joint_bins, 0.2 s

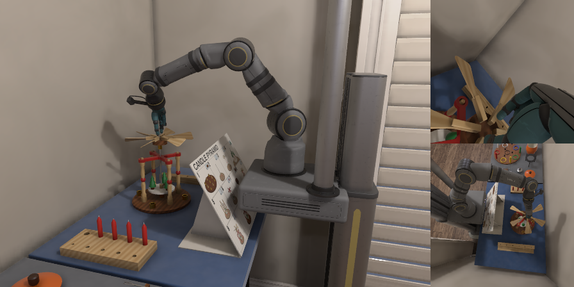R joints -26 30 -24 86 -27 69 101, 527 -36 283, 0 0 -100, 9 -100 0, 15, tips 12 20 104, 13 58 105, 5 37 62. Torso joints 588. Base. Camera -5 1032 537, 27 -93 -25, -96 -28 0

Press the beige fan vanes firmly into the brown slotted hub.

128 131 128 130 129 125 130 46 128 128 128 128 128 128 128 128 128 128 128 128 128
